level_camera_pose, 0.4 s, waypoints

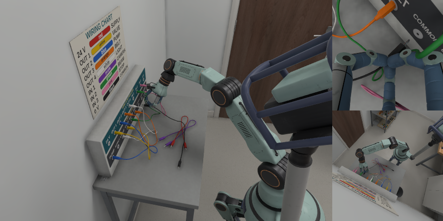R -103 754 940, -51 82 -27, -20 19 96, 1, tips 0 -7 133, 8 4 129, -6 8 134. Base. Camera 829, -1 64 77, 100 2 0
R474689485449582473480519596001t500500500i500500500m500500500 B500500500

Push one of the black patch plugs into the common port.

R473689485448582474481518596000t500506496i499500500m507491493
